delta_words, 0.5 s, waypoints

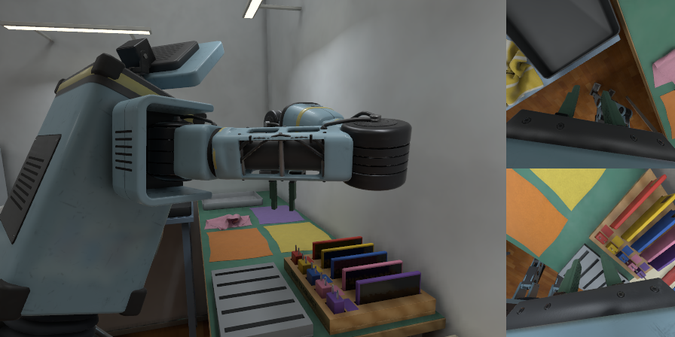R 71 195 708, 0 100 1, 92 0 -40, 37. L -387 260 1154, 3 100 1, 85 -2 -52, 39. Base. Camera 1176, 0 13 99, 100 3 0

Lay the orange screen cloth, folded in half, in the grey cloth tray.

R right 1 L left 11 down 19 near 2 tipnear 3 ccw 8 tipright 4 B500500500
